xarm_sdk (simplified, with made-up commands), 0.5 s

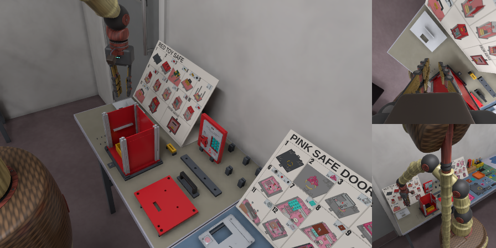R 529 251 966, -1 -1 -100, 75 -66 0, 26. Base. Camera 207 -564 1514, 48 60 -63, 81 -58 7
arm.set_servo_cartesian([529.4, 250.8, 966.4, -179.7, 0.9, 48.7])
arm.set_gripper_position(167)
base.move(0.0, 0.0, 0.0)

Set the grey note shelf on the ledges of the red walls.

arm.set_servo_cartesian([580.0, 332.1, 887.3, -179.6, 0.1, 85.3])
base.move(0.1, -0.1, 0.0)
